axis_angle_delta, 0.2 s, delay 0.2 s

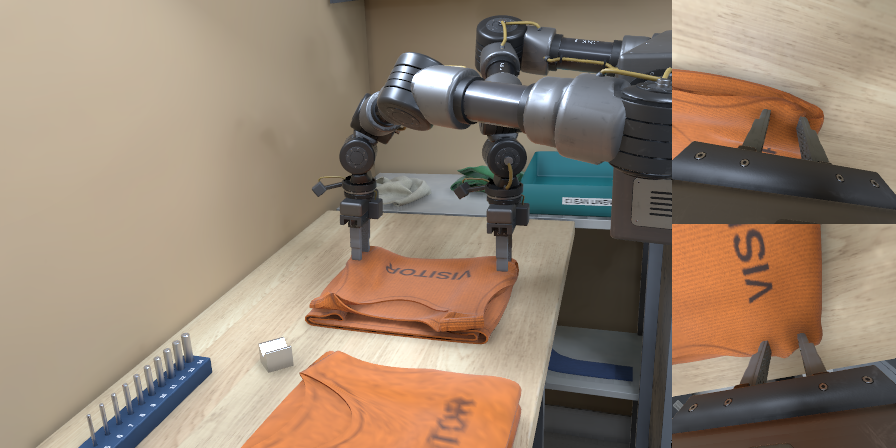R 361 -7 954, 0 0 -100, 20 -98 0, 38. L 651 49 954, 6 1 -100, 20 -98 0, 38. Base. Camera -75 1183 1470, 54 -78 -32, -84 -54 -8

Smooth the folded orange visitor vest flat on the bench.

right position: 0.1 -0.1 -1.8; rotation: 0.57 -0.71 -0.41 0.1
left position: 0.0 -0.2 -1.9
base: 0.0 0.0 0.0
